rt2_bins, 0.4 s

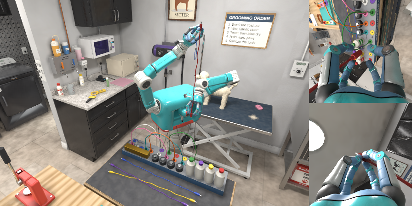R 326 -128 1803, 67 8 74, 44 76 -48, 5, tips 0 -3 123, 16 0 123, 0 15 123, -7 0 123. L 330 -113 1258, 28 -53 -80, -88 19 -43, 44, tips 0 29 123, 29 0 123, 0 -28 123, -28 0 123. Base. Camera 1127 -845 1923, -77 42 -48, 49 87 -1

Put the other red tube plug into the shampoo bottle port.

0 128 128 128 128 128 128 255 128 128 128 128 128 128 128 128 128 128 128 128 129 126 128 128 128 128 185 128 125 128 124 128 128 128 132 128 132 128 128 128 128 128
